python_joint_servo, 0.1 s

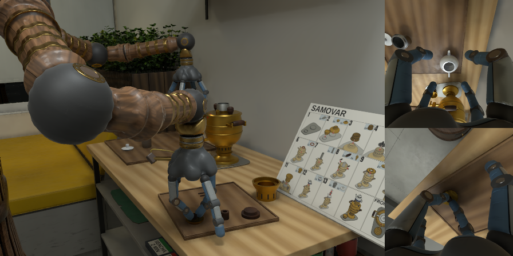R joints 91 69 -118 130 56 -84 42, 421 -384 34, 0 0 -100, 100 7 0, 7, tips 0 -12 177, 116 0 177, 0 14 177, -116 0 177. L joints 47 73 -80 85 72 -98 -102, 765 318 198, 0 0 -100, 73 68 0, 110, tips 0 65 179, 65 0 179, 0 -65 179, -65 0 179. Torso joints 388. Base. Camera 38 -1150 451, 44 87 -22, 89 -46 -4
right.servo_j([1.596, 1.197, -2.060, 2.263, 0.972, -1.460, 0.727])
right.gripper.move(0.007)
right.move_thumb(0.000, -0.012, 0.177)
right.move_index(0.116, 0.000, 0.177)
right.move_middle(0.000, 0.014, 0.177)
right.move_ring(-0.116, 0.000, 0.177)
left.servo_j([0.817, 1.267, -1.397, 1.486, 1.249, -1.706, -1.773])
left.gripper.move(0.110)
left.move_thumb(0.000, 0.065, 0.179)
left.move_index(0.065, 0.000, 0.179)
left.move_middle(0.000, -0.065, 0.179)
left.move_ring(-0.065, 0.000, 0.179)
torso.move(0.388)
base.move(0.000, 0.000, 0.000)

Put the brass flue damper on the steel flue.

right.servo_j([1.592, 1.203, -2.045, 2.270, 0.985, -1.470, 0.731])
right.gripper.move(0.000)
right.move_thumb(0.000, 0.009, 0.163)
right.move_middle(0.000, -0.020, 0.153)
right.move_ring(-0.115, 0.000, 0.178)
left.gripper.move(0.111)
